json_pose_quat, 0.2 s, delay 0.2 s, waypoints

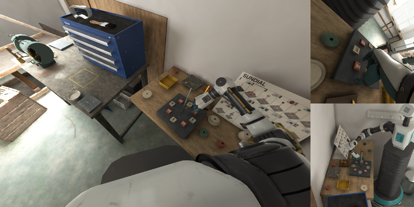R 357 -383 69, 22 4 -98, -29 96 -3, 45, tips 15 6 124, 15 88 125, 7 43 71, -10 41 60, -21 39 55. Base. Camera 61 -23 679, 55 -14 -82, -25 -97 0
{"arm": {"position": [0.357, -0.383, 0.069], "rotation": [0.111, -0.149, 0.983, 0.001], "gripper": 0.045, "thumb": [0.015, 0.006, 0.124], "index": [0.015, 0.088, 0.125], "middle": [0.007, 0.043, 0.071], "ring": [-0.010, 0.041, 0.060], "little": [-0.021, 0.039, 0.055]}, "base": [0.000, 0.000, 0.000]}

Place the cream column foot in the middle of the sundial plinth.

{"arm": {"position": [0.375, -0.396, 0.080], "rotation": [0.012, 0.102, 0.992, -0.079], "thumb": [0.015, 0.006, 0.125], "index": [0.015, 0.088, 0.126], "middle": [0.006, 0.044, 0.074], "ring": [-0.010, 0.041, 0.066], "little": [-0.021, 0.039, 0.060]}}
